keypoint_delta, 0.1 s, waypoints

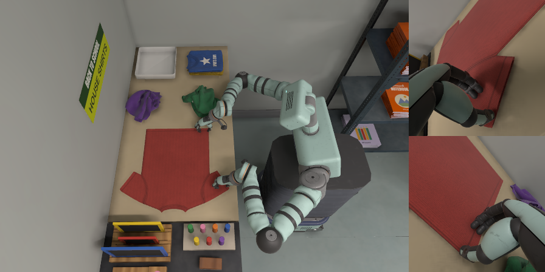R -20 1316 827, -1 100 0, -100 -1 0, 31, tips 13 18 104, 18 61 105, 4 61 105. L 66 1315 518, 0 100 0, 100 0 0, 31, tips 13 -18 105, 18 -61 105, 4 -61 105. Base. Camera 2129, -1 86 52, 100 1 0

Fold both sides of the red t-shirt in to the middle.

R499501500506500501497501500t500501500i500500500m500500500 L499504501506499499497499498t500501500i500500500m500500500 B500500500
